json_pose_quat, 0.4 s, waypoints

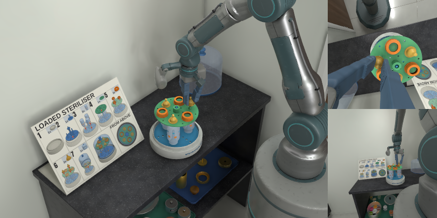R 498 -21 1025, 1 0 -100, 58 81 0, 18. Base. Camera -221 1066 2101, 46 -60 -65, -80 -60 -1
{"arm": {"position": [0.498, -0.021, 1.025], "rotation": [0.004, 0.305, 0.952, 0.000], "gripper": 0.018}, "base": [0.000, 0.000, 0.000]}

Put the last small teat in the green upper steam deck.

{"arm": {"position": [0.499, -0.020, 1.003], "rotation": [-0.002, 0.309, 0.951, -0.001], "gripper": 0.015}, "base": [0.000, -0.001, 0.000]}
